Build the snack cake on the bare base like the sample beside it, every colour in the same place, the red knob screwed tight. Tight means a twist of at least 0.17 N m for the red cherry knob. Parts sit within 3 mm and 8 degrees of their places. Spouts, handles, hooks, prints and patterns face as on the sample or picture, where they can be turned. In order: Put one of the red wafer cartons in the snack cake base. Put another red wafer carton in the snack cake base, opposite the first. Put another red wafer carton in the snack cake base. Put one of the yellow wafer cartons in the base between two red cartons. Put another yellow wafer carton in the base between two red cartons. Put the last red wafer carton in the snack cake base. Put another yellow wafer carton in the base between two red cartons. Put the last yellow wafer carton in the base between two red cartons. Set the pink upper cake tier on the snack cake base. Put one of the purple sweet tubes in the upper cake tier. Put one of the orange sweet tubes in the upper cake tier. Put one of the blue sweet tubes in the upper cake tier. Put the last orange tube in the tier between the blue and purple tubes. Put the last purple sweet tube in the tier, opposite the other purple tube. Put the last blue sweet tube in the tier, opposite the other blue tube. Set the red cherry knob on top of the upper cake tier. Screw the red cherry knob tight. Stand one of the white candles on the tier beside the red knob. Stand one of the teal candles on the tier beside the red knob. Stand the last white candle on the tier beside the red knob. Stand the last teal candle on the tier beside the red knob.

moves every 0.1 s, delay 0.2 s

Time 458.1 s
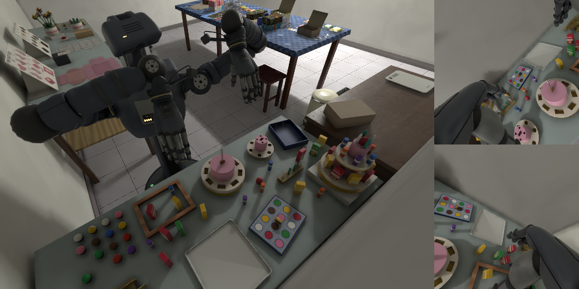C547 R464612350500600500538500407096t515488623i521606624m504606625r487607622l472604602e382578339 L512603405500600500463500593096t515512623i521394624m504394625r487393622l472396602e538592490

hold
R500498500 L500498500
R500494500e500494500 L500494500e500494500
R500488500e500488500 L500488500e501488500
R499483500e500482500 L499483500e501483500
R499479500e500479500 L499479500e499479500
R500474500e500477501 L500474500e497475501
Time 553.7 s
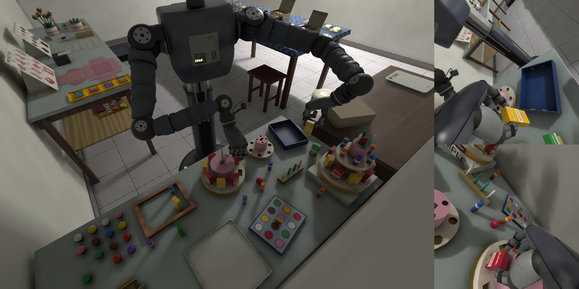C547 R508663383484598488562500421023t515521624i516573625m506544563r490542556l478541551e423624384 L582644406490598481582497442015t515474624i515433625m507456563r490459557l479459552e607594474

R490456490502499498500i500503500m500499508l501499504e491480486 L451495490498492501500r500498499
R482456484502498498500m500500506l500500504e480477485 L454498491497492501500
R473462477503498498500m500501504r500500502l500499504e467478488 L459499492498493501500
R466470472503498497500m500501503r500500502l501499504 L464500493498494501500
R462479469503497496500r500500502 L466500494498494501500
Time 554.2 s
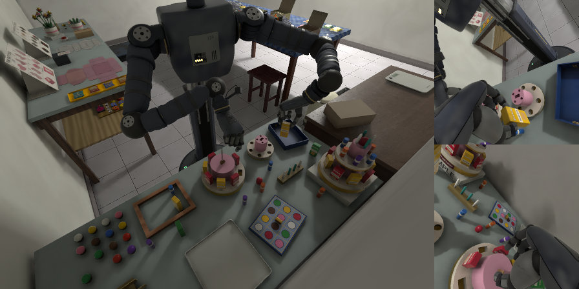C547 R501641376489599491564500423028t515517624i515577625m506543573r490541562l478540556e415613377 L557641402493597477590496456015t515474624i515433625m507455563r490457556l478459551e606596472

R461486467503497497500r500500502 L465500494498494500500
R464492470503498497500r500500502l500500501 L459501492498493500500
R469497474503498497500 L453503491498492500500
R472500476503498498500 L450504491498491500500e490509477
R473501476502498498500 L449504491497491500500
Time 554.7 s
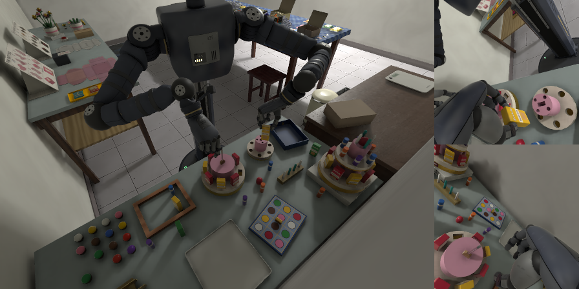C547 R480634360495600496568500427029t515517624i515577625m506544574r490541566l479539560e387605382 L535642398496596473595494468015t515474624i515433625m507455563r490457556l478459551e602601464

R468505473502498497500 L450506491497492500500
R463510469503498497500 L450509491498493500500
R462516468504498497500e469485518 L450513491498493500500
R464524469503497497500 L454518491498494500500
R469533474503498497500 L465526493499495500500
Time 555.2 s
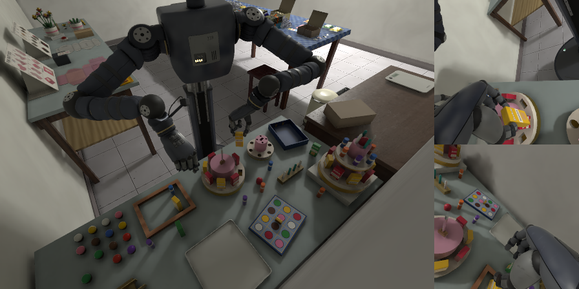C547 R462638345500600501571501430029t515517624i515577625m506544574r490541566l479539560e370598391 L506646393501595469598493483015t515474624i515433625m507455563r490457556l478459551e591609448

R476541480503498497500 L477530496499495500500
R484543487502498498500 L489525499
R492540493502499498500 L497516500
R497531497501499499500 L501508500
R499520499
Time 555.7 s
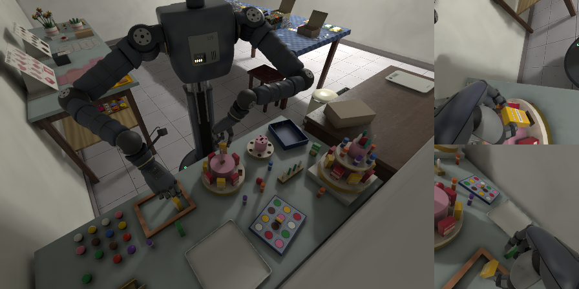C547 R450659336506600507574500432029t515517624i515577625m506544574r490541566l479539560e366600396 L495659391504595468599493490015t515474624i515433625m507455563r490457556l478459551e583617444

R500509500
hold
hold
R500503501 L500502500499500500500
R500507501 L500505500498500500500
R501510500 L500505500
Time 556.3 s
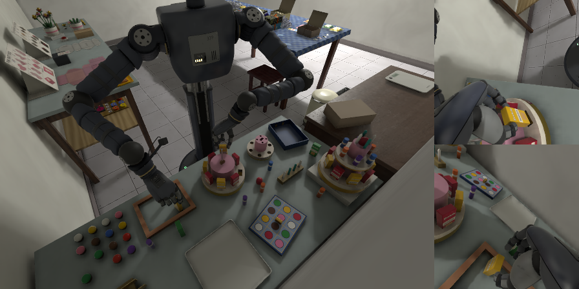C547 R450665335506600506574500433029t515517624i515577625m506544574r490541566l479539560e367603397 L495660391503594467599493490015t515474624i515433625m507455563r490457556l478459551e583617445

R501512500t500504500i499496500 L500503500
R500511500t500505500 L499502501501500500500
R500509500i500495500 L498501501502500501500
R500505500t500504500i500495500 L500501498505500502500
R500502500t500504500i500495500 L502502495508500503500
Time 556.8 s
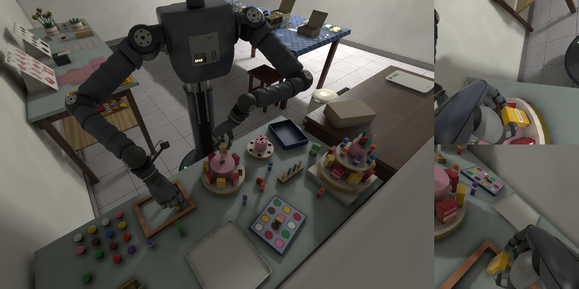C547 R450670335506600507574500433024t515520624i515573625m506544574r490541566l479539560e368605397 L495662392503594467599493490015t515474624i515433625m507455563r490457556l478459551e582618446

R500501500i500495500 L503503493510500504500
Rt500504500i500495500 L503504493509500504500
Rt500501500i500498500 L502503496505500503500t500488498i502512497
Rt501506499i501494499m500500499r500500499l500500499
Rt501511497i502489497m500500497r500500497l501500497
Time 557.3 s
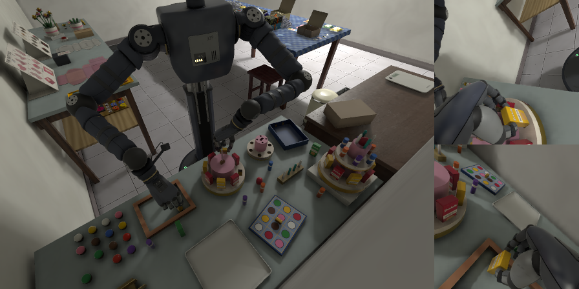C547 R450672335506600507574500433018t515523624i515568626m506544574r490541566l479539560e368605397 L495664389498598480599500489015t515474624i515433625m507455563r490457556l478459551e581618443

Rt501512497i502488496
Rt501513497i502487496m500500497r500500497l501501497
Rm500500497r500500497l501501497 L500502500
R500498500i501488497m500500497 L501505500
R500493500t501513497m500500497r500500497l500500498 L500506500
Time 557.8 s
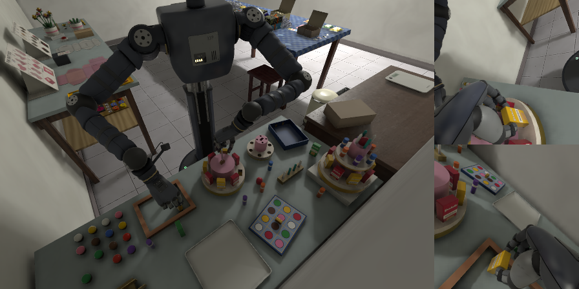C547 R450672336506600507574500433016t515525624i516566625m507544571r490540563l479539557e368605397 L496664389497598482599501489015t514474624i515433625m507455563r490457556l478459551e581618443

R500485500m500500497l500500498 L500505500500500499500t501491498i502509498
R502471500501502500500m500500497r500501497l500500498 L500503500t500497499i500503499
R505460500502504501500 Lt500501500i500499500
R511453500502507503500m500500497r500501498l500501498 Lt500502500i500498500
R520452501503509504500 Lt500503500i500497500
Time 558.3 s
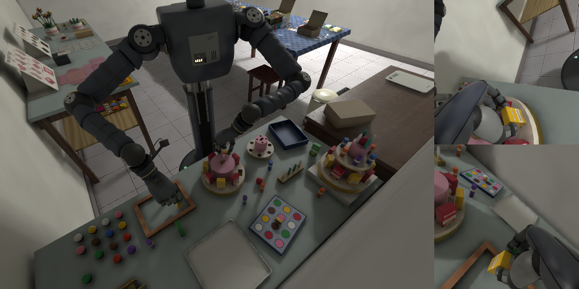C547 R450665335506600507573501432015t515525624i515567625m507544566r490541559l479540553e367603396 L496667389498598482599500489016t515475624i515432625m507455563r490457556l478459551e580619444

R531456502504510503500e523495478 L501494500t500504500i500496500
R539463503504511503500m500501499r499501499l500501499 L501487500t501504500i500496500m500501505r500502503l500501502
R545472506503513504500 L505482502501499500500m500502507r500503504l500502505
R548480509502513504500 L511479505502497500500t500504500i500496500m500501509r500501505l500501504
R547487511502513503500 L524482511503495500500t500511500i500489500r500501503
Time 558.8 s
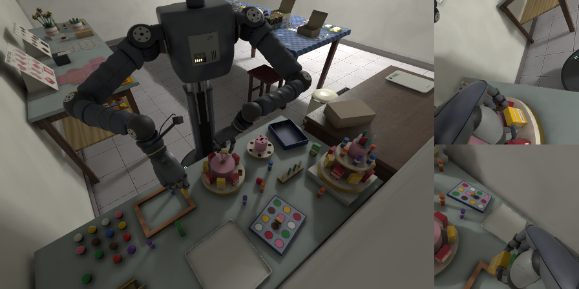C547 R465639336502599513558510419016t515525624i515567625m507545563r490542556l478541551e381600383 L496663389498598482599500489024t515480624i515427625m507456565r490458558l478459552e581617443

R542493513501513502500 L536488516504493500500t500515500i500485500m499499504r500500502l501500502
R534498514500511502500 L539494518504492500500r500500502
R529500514499510502500 L537497517505492500500m500500502r500500502l500500502
R531502519499511503500e537503493 L531499514505493500500m500500501r500500502l500500502e519488525
R536505525498514503500e545505495 L527500512504493500500r500500502
